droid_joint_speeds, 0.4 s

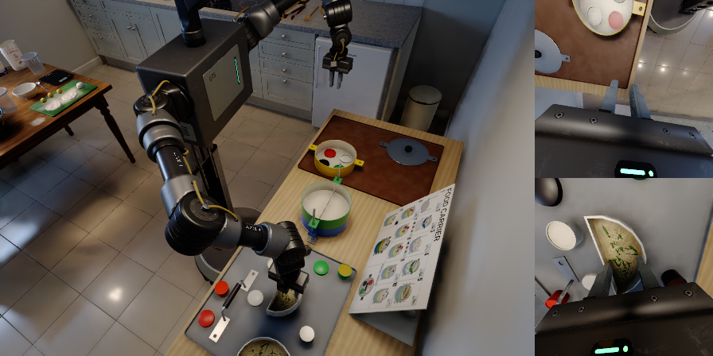R joints 88 45 -125 87 -54 0 -134, 513 -408 66, 0 0 -100, 100 -6 0, 43. L joints 125 59 -126 128 -76 11 -125, 404 395 292, 0 1 -100, -99 15 0, 22. Torso joints 881. Base. Camera 669 -748 1013, -32 58 -75, 91 42 -7

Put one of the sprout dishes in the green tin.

[-0.10, -0.04, 0.00, -0.09, 0.08, -0.01, -0.03, 0.61, 0.00, 0.00, 0.00, 0.00, 0.00, 0.00, 0.00, 0.80, 0.000, 0.000, 0.000, 0.000]
